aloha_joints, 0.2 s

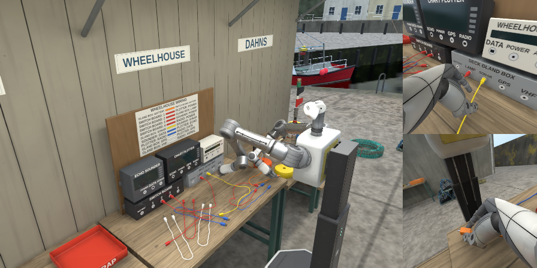R joints 73 36 -109 83 -48 86 103, 362 -158 37, -50 -56 -67, -75 66 0, 3, tips 16 36 134, 18 61 135, 7 49 68, -11 46 60. L joints 103 36 -127 111 -149 65 12, 647 137 95, 48 -41 -77, -65 -76 0, 16, tips 15 -28 134, 16 -74 135, 7 -47 80, -11 -43 71. Torso joints 784. Base. Camera -483 1583 1168, 63 -68 -38, -74 -67 -3
[1.801, 0.623, -2.224, 1.939, -2.600, 1.130, 0.207, 0.16, 0.015, -0.028, 0.134, 0.016, -0.074, 0.135, 0.007, -0.047, 0.080, -0.011, -0.043, 0.071, 1.267, 0.635, -1.902, 1.444, -0.845, 1.509, 1.797, 0.03, 0.016, 0.036, 0.134, 0.018, 0.061, 0.135, 0.007, 0.049, 0.068, -0.011, 0.046, 0.060, 0.784, 0.000, 0.000, 0.000]

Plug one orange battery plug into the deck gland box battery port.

[1.761, 0.736, -2.204, 2.018, -2.808, 1.027, 0.104, 0.16, 0.014, -0.028, 0.134, 0.016, -0.073, 0.135, 0.007, -0.047, 0.080, -0.011, -0.043, 0.071, 1.266, 0.633, -1.903, 1.441, -0.846, 1.509, 1.796, 0.00, 0.018, 0.054, 0.128, 0.020, 0.045, 0.128, 0.007, 0.049, 0.068, -0.011, 0.046, 0.060, 0.784, 0.000, 0.000, 0.000]
